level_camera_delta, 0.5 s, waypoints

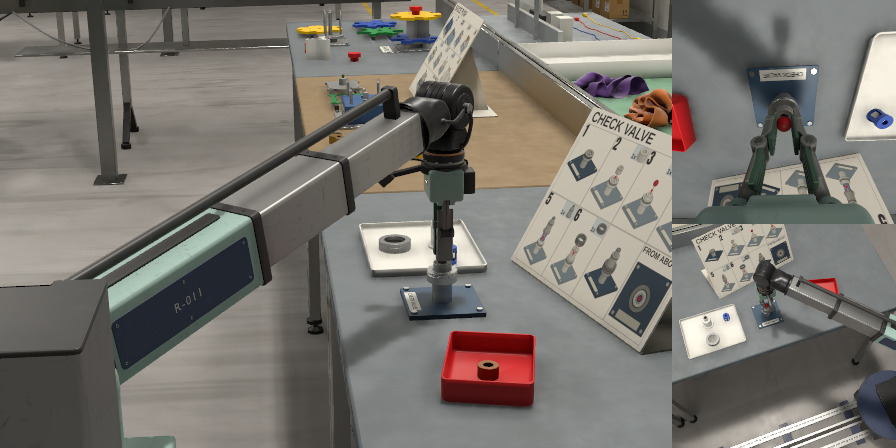R 155 577 1661, 0 100 0, -6 0 100, 18. Base. Camera 673, -1 31 95, 100 2 0

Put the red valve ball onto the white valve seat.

R500507500500500500494 B500500500
